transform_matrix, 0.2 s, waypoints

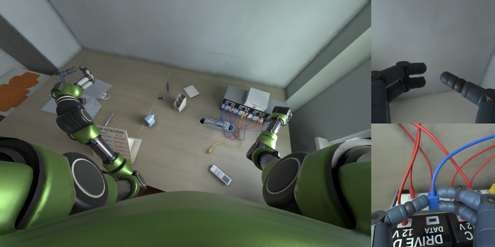R 530 -627 849, 24 2 -97, 31 95 10, 10, tips 0 -13 129, 12 14 130, -12 14 130. L 538 434 1347, 99 -10 13, 8 99 11, 19, tips 0 19 129, 12 -18 131, -12 -18 130. Base. Head 0 62. Camera 98 -1 1690, 47 0 -88, 0 -100 0
right matrix: -0.919 0.310 0.244 0.530 0.324 0.946 0.019 -0.627 -0.225 0.096 -0.970 0.849; gripper: 0.010; thumb: 0.000 -0.013 0.129; index: 0.012 0.014 0.130; middle: -0.012 0.014 0.130
left matrix: 0.143 0.082 0.986 0.538 0.100 0.990 -0.097 0.434 -0.985 0.113 0.133 1.347; gripper: 0.019; thumb: 0.000 0.019 0.129; index: 0.012 -0.018 0.131; middle: -0.012 -0.018 0.130
base: 0.000 0.000 0.000
head: -0.001 1.081

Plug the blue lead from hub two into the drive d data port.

right matrix: -0.907 0.361 0.218 0.542 0.368 0.930 -0.010 -0.632 -0.206 0.071 -0.976 0.849; gripper: 0.000; thumb: 0.000 -0.001 0.123; index: 0.012 0.002 0.122; middle: -0.012 0.002 0.124
left matrix: 0.143 0.082 0.986 0.538 0.100 0.990 -0.097 0.434 -0.985 0.112 0.133 1.347; gripper: 0.020; thumb: 0.000 0.020 0.129; index: 0.012 -0.018 0.130
head: -0.002 1.081
